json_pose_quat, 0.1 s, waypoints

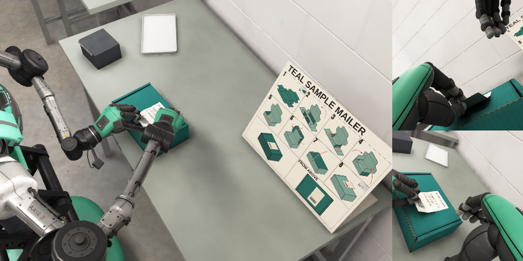R 442 -166 993, 1 25 -97, 70 69 18, 75, tips 15 1 125, 20 92 126, 4 92 125, -12 93 122, -27 94 107. L 424 -28 921, 84 9 -53, -52 -11 -85, 0, tips 15 -41 123, 21 -51 125, 4 -53 126, -13 -47 122, -28 -50 109. Base. Camera 166 -848 1947, 30 53 -79, 86 -51 -1
{"right": {"position": [0.442, -0.166, 0.993], "rotation": [0.045, -0.374, -0.919, -0.119], "gripper": 0.075, "thumb": [0.015, 0.001, 0.125], "index": [0.020, 0.092, 0.126], "middle": [0.004, 0.092, 0.125], "ring": [-0.012, 0.093, 0.122], "little": [-0.027, 0.094, 0.107]}, "left": {"position": [0.424, -0.028, 0.921], "rotation": [0.352, -0.666, 0.565, -0.335], "gripper": 0.000, "thumb": [0.015, -0.041, 0.123], "index": [0.021, -0.051, 0.125], "middle": [0.004, -0.053, 0.126], "ring": [-0.013, -0.047, 0.122], "little": [-0.028, -0.050, 0.109]}, "base": [0.000, 0.000, 0.000]}

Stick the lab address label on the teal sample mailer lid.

{"right": {"position": [0.443, -0.165, 0.993], "rotation": [0.045, -0.378, -0.917, -0.116], "index": [0.020, 0.092, 0.125], "middle": [0.004, 0.091, 0.126], "little": [-0.027, 0.094, 0.108]}, "left": {"position": [0.421, -0.028, 0.911], "rotation": [0.350, -0.668, 0.566, -0.334], "thumb": [0.018, -0.055, 0.118], "index": [0.020, -0.041, 0.121], "middle": [0.005, -0.048, 0.123], "ring": [-0.012, -0.045, 0.121]}}
